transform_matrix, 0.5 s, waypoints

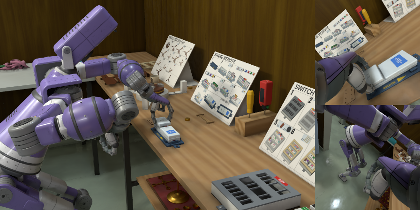R 168 -439 138, 0 0 -100, -17 99 0, 0, tips 17 38 105, 20 54 107, 7 45 63, -10 43 56. L 505 -53 61, 2 0 -100, -100 1 -2, 49, tips 15 -14 124, 24 -79 126, 6 -79 125, -10 -43 56. Base. Camera -75 -1527 696, 34 88 -34, 93 -37 -3
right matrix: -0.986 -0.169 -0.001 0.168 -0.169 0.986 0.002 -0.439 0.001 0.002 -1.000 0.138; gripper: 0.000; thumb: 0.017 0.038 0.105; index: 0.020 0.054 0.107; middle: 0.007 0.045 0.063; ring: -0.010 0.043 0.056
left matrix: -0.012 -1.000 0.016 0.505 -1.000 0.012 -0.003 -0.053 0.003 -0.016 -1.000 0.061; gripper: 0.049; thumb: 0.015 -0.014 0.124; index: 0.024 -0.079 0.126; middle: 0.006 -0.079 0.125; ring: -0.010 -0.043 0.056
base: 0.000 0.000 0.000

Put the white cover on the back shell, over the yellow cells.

right matrix: -0.986 -0.169 -0.001 0.168 -0.169 0.986 0.001 -0.439 0.001 0.002 -1.000 0.138; thumb: 0.019 0.051 0.097; index: 0.022 0.043 0.100; middle: 0.007 0.044 0.063
left matrix: -0.014 -1.000 0.016 0.503 -1.000 0.014 -0.003 -0.057 0.003 -0.016 -1.000 0.051; gripper: 0.034; thumb: 0.015 -0.028 0.122; index: 0.023 -0.072 0.124; middle: 0.006 -0.072 0.123
